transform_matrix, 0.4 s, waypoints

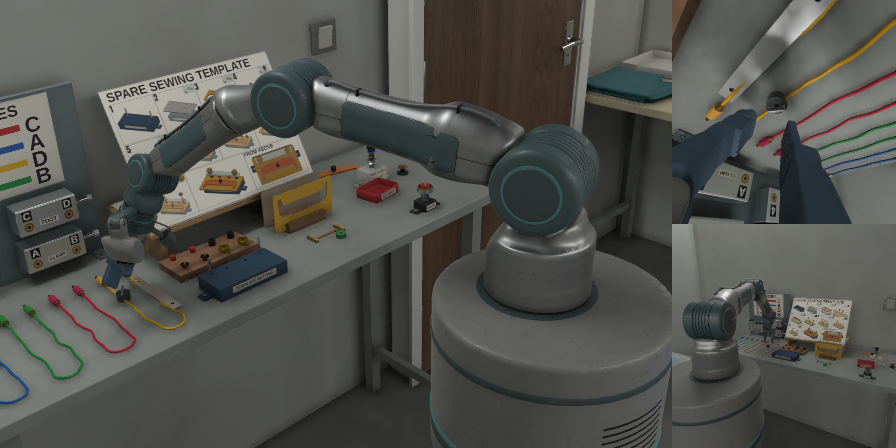R 731 451 53, 23 39 -89, -71 70 12, 35. Camera -683 747 832, 78 -45 -44, -52 -86 -4
matrix: -0.666 -0.709 0.232 0.731 -0.605 0.695 0.389 0.451 -0.437 0.119 -0.892 0.053; gripper: 0.035

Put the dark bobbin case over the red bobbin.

matrix: -0.666 -0.709 0.232 0.730 -0.605 0.695 0.389 0.452 -0.437 0.119 -0.892 0.022
